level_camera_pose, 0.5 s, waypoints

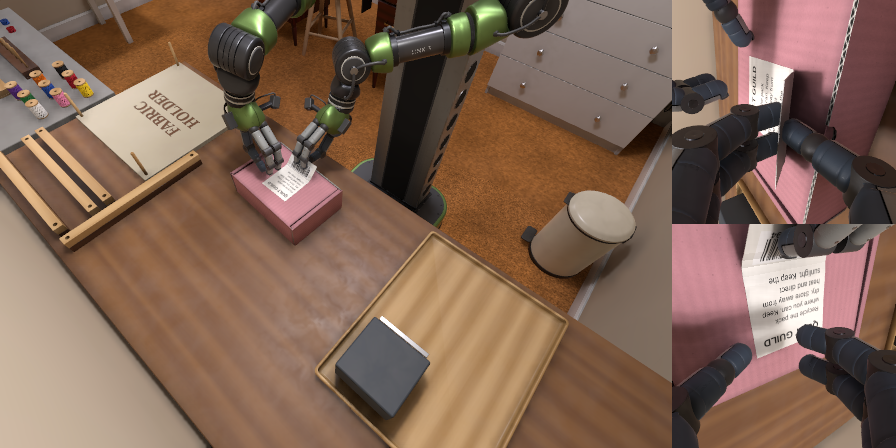R -143 577 518, 32 85 -43, 65 -52 -55, 32, tips 0 -32 149, 12 17 147, -12 17 146. L -68 599 550, -58 56 -59, 39 83 40, 0, tips 0 6 144, 12 -7 146, -12 -7 146. Base. Camera 690, 1 84 54, 100 -1 0
R464644380532585457565448445032t500500500i500500500m500500500 L483650388442556441539583540000t500500500i500500500m500500500 B500500500

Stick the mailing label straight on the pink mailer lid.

R457650386532585457565448445019t500512497m500500501 Lt500489495i500509497m500508497
